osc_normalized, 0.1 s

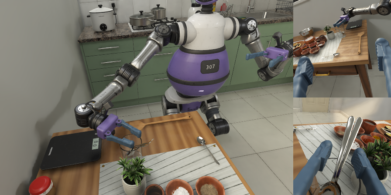R 636 -510 881, 59 79 -17, 80 -60 -2, 34. L 411 93 1002, 24 -97 -7, -97 -24 -5, 100. Camera 1068 -516 1321, -83 11 -55, 17 98 -6

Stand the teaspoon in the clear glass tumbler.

[0.000, 0.000, 0.000, 0.000, 0.000, 0.000, 0.30, 0.000, 0.000, 0.000, 0.000, 0.000, 0.000, -1.00]
